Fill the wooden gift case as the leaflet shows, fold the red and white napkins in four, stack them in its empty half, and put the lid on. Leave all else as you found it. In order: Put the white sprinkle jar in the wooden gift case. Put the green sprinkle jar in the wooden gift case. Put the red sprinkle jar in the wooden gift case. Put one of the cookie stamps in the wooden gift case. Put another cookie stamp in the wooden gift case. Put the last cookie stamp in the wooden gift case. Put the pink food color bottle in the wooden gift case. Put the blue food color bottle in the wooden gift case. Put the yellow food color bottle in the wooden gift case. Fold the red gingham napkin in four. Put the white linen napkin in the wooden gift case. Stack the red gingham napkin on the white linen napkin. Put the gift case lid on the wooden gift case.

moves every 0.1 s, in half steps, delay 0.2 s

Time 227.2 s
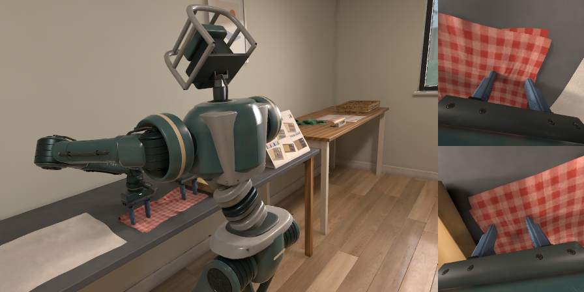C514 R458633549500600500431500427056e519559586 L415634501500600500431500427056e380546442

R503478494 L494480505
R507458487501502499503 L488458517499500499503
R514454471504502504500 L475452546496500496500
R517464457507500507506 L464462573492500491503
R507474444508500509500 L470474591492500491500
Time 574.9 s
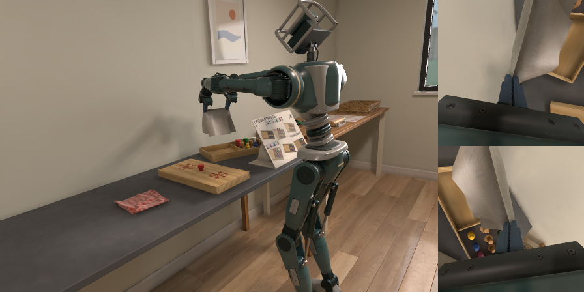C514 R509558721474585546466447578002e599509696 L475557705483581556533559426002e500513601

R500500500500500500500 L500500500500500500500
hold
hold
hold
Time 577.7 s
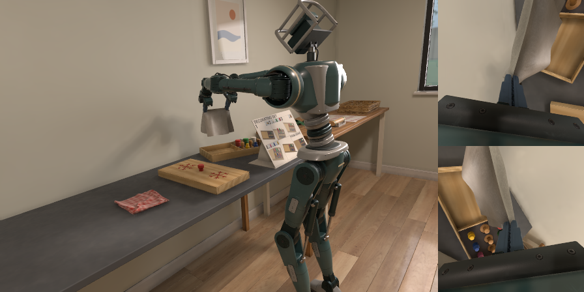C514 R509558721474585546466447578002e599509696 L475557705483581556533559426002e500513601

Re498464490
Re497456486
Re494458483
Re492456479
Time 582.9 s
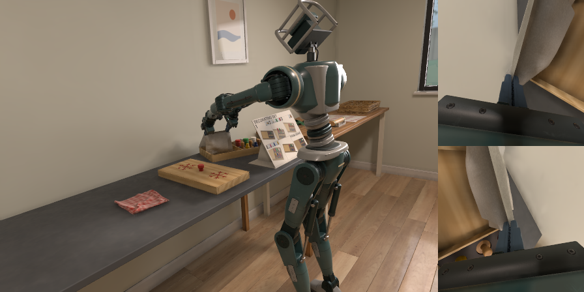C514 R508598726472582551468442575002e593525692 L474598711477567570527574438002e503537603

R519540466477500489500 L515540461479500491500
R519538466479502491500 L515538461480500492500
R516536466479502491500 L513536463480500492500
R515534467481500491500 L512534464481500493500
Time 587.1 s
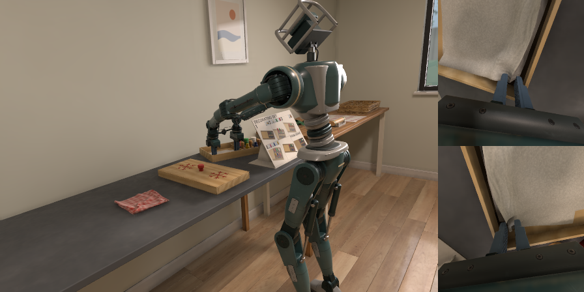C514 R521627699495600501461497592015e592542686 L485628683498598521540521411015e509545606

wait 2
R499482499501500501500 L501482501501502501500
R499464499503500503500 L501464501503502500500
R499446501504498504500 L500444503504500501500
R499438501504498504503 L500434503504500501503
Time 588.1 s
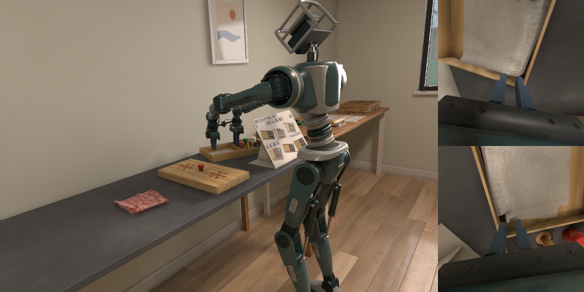C514 R521609700492600505460492591018e596530694 L484610683497597525538525411020e500534599

R507432510501500501500 L487434490e484458482
R507432510501500501500 L487432490501500501505
R509430511504500501500 L487432490
R510430510504500501504 L488432492
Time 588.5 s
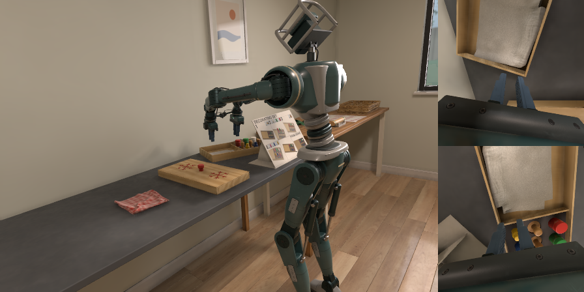C514 R522596702491599507460490591023e600522698 L482597682496596526538526411024e496526594

R509432511 L487432490501500499500
R507432510501500501500 L487434490503500500504
R507434510 L487436490
R506440508503500500503 L490442493
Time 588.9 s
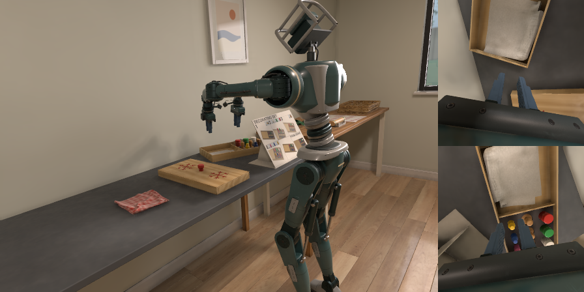C514 R524581704490599509460488591027e604513701 L479583680496596527538527412029e493519590

R506454508 L491456495
R504466504 L493468496
R503482503 L497484497
hold
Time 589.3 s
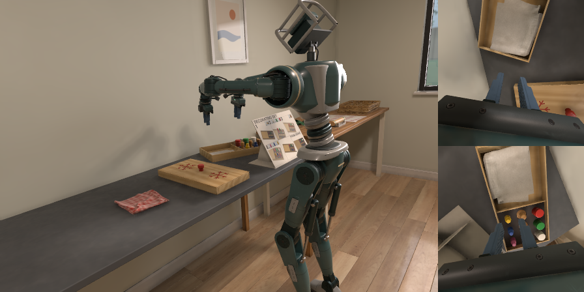C514 R526570706489599511460486591030e606508701 L477572678495596528538528412029e493514588

L500500500
hold
B499501501
B495505507
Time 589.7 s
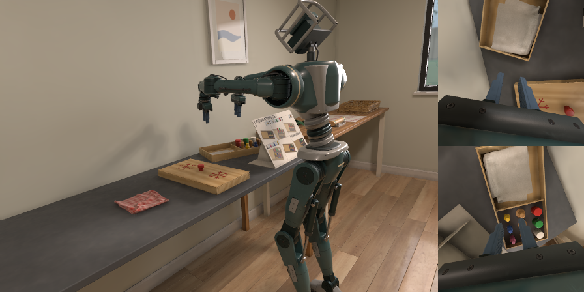C514 R526568706490599510460486591030e606508701 L477570678496596528538527412029e493514588

L500500500 B489511515
B486515520
B488512517
R500500500501500501500 B495506508
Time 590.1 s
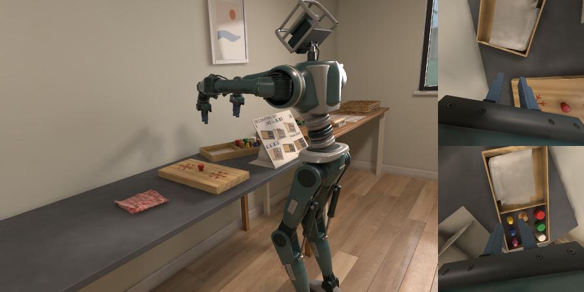C514 R521568697489599510457486589030e602508695 L474570668495596528541527413029e493514579

B499502501
B501502498
R499500499 B501505499
B500508500
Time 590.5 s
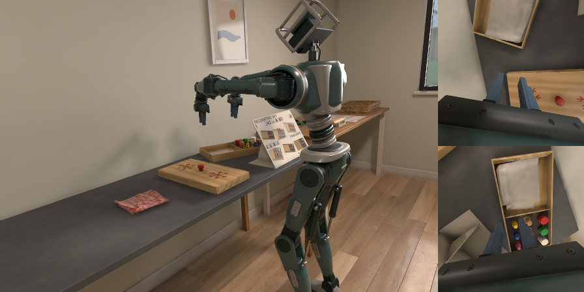C514 R520569694488599510456486589030e600508693 L472570664494596528542527414029e492514575

B500511501
B500513500
B500515500
B499517500
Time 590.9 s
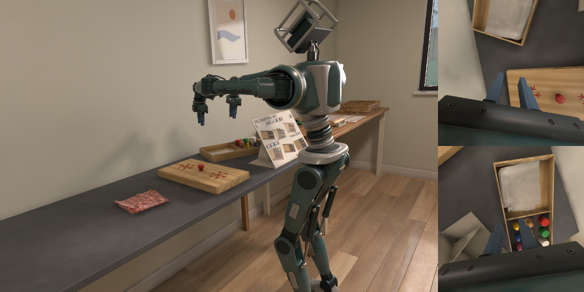C514 R516568691488599510456486589030e597508690 L469570661494596528543527414029e489514572

B499519500
B499521500
B500522500
B500524500
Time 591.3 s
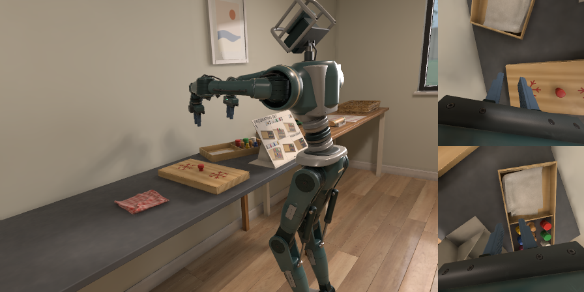C514 R511568684488599510456486589030e592508684 L463570654494596528543527414029e484514566

B500526500
B499528500
B499529500
B499531500
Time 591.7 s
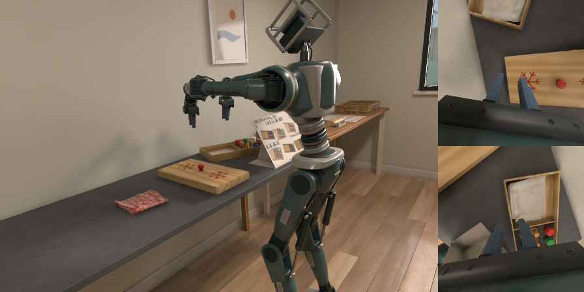C514 R504568677488599510456486589030e585508676 L457570647494596528543527414029e477514558

B500533500
B500534500
B499535500
B499536500
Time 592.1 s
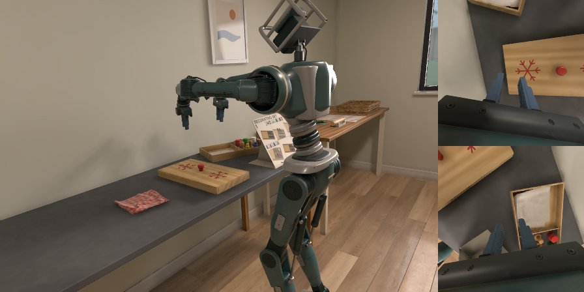C514 R495568667488599510456485589030e575508666 L447570637494596528543527414029e467514548

B499537500
B500538500
B499539500
B499540500
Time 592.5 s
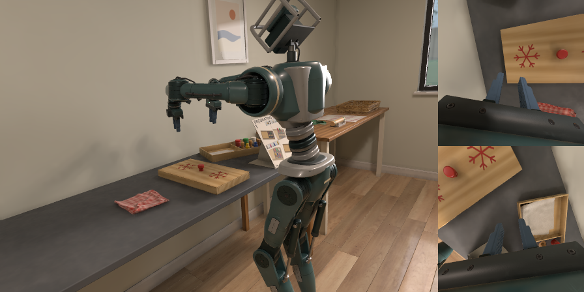C514 R484568655488599510456486589030e565508654 L437570625494596528543527414029e457514536

B499541500
B500541500
B499541500
B499541500
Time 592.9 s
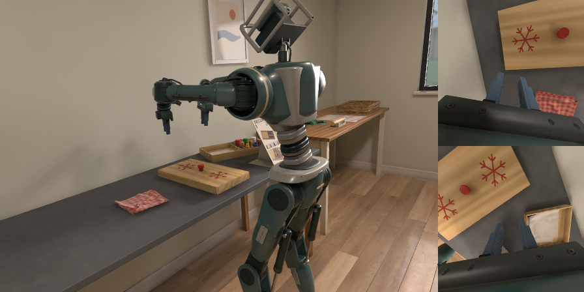C514 R473568642488599510456485589030e553508642 L425570612494596528543527414029e445514523

B499542500
B500542500
B499542500
B499542500
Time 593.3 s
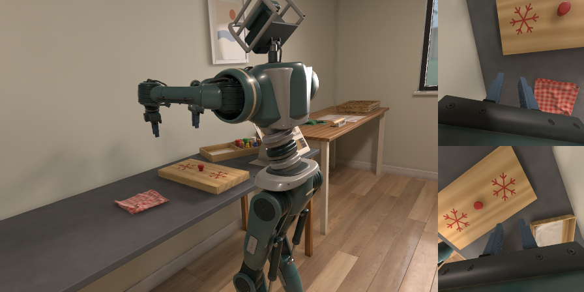C514 R461568629488599510456485589030e541508629 L413570599494596528543528414029e433514510

B499541500
B500540500
B499540500
B499539500
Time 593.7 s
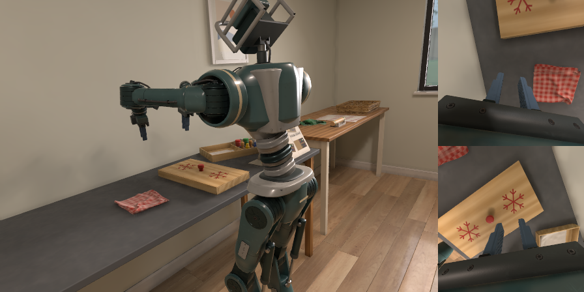C514 R449568616488599510456485589030e530508616 L401570586494596528543527414029e422514497

B499539500
B500538500
B500537500
B499536500
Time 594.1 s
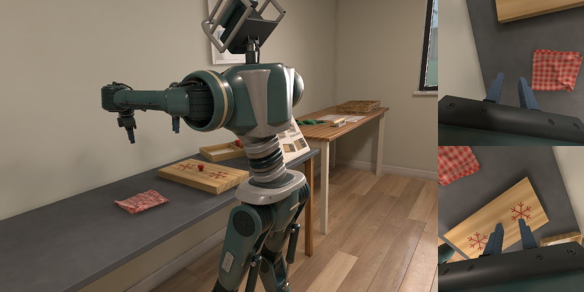C514 R438568604488599510456485589030e518508604 L390570574494596528543527414029e411514485

B499534500
B499533500
B500532500
B500530500
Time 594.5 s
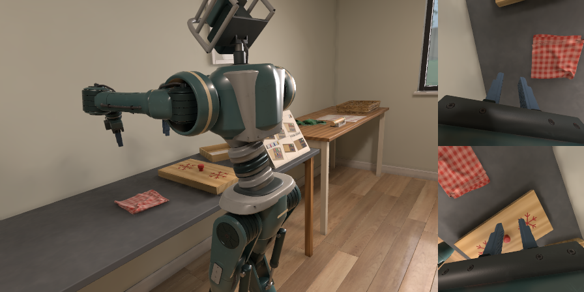C514 R428568593488599510456485589030e509508593 L381570563494596528543528414029e401514474

B499528500
B499527500
B499526500
B500524500
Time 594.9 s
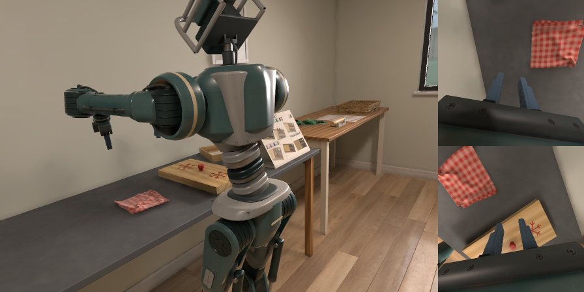C514 R420568584488599510456486589030e500508584 L372570554494596528543527414029e392514465

B500521500
B500519500
B500517500
B500516500
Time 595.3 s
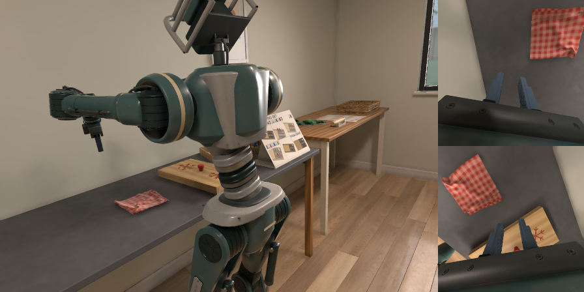C514 R413568577488599510456486589030e494508577 L366570547494596528543527414029e386514458

B499514500
B499512500
B500509500
B500507500
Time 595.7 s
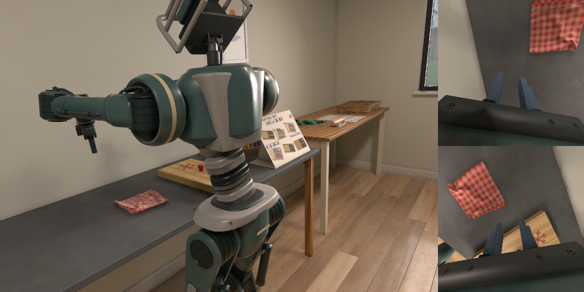C514 R409568573489599510456485589030e490508572 L362570543494596528543527414029e382514454

B500504500
B500502500
hold
hold
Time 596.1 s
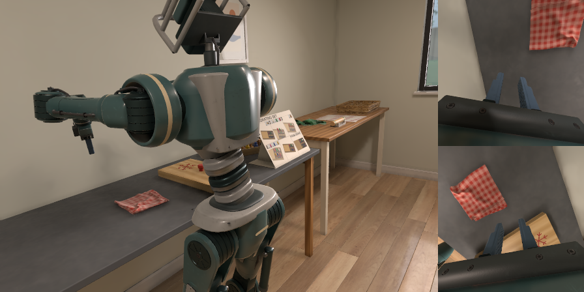C514 R408568571488599510456485589030e489508571 L360570541494596528543527414029e381514452

hold
hold
R510518488499496499500 L517516489499496499503
R522536474499490499503 L537536478496490496500
R532554461499486499500 L553554469493486493500
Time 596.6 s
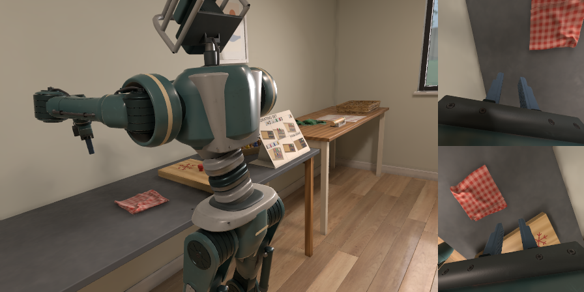C514 R408568571488599510456486588030e489508571 L361570541494596528543527414029e380514452

R538564456497484497504 L563562462493482493500
R539570452496482498500 L569566459492482491500
R541570450496480498500 L570566458492482491504
R542568452497482497500 L569566459492480491500
